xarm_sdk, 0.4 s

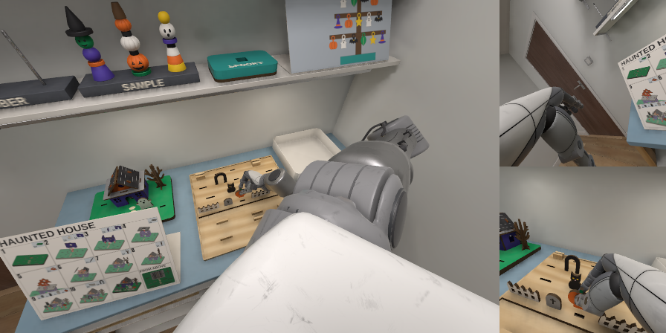R 380 -462 894, 35 32 -88, 75 -66 6, 0, tips 18 44 133, 18 59 135, 7 47 74, -11 43 65. L 520 354 1042, 46 0 -89, -89 1 -46, 104, tips 9 10 133, 25 -112 135, 6 -113 135, -11 -113 131. Base. Head -58 47. Camera 94 -69 1570, 36 -58 -73, -85 -53 0
right.set_servo_cartesian([379.9, -461.7, 893.5, 176.0, -28.1, 50.8])
right.set_gripper_position(0)
right.move_thumb(17.5, 44.0, 133.5)
right.move_index(17.5, 59.5, 134.8)
right.move_middle(6.7, 47.4, 73.9)
right.move_ring(-10.7, 43.4, 64.9)
left.set_servo_cartesian([520.2, 353.5, 1042.3, -152.3, 0.2, -90.2])
left.set_gripper_position(850)
left.move_thumb(8.8, 9.9, 133.1)
left.move_index(24.9, -112.4, 134.9)
left.move_middle(6.5, -112.6, 135.3)
left.move_ring(-11.3, -113.1, 131.3)
base.move(0.0, 0.0, 0.0)
head.move(-58.1, 47.0)

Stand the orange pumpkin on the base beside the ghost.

right.set_servo_cartesian([434.1, -413.8, 934.4, 176.6, -28.3, 49.7])
right.move_thumb(20.3, 73.6, 119.4)
right.move_index(23.2, 30.9, 120.0)
right.move_middle(6.7, 47.5, 70.0)
right.move_ring(-10.7, 45.1, 60.9)
left.set_servo_cartesian([520.3, 353.8, 1042.2, -152.3, 0.2, -90.2])
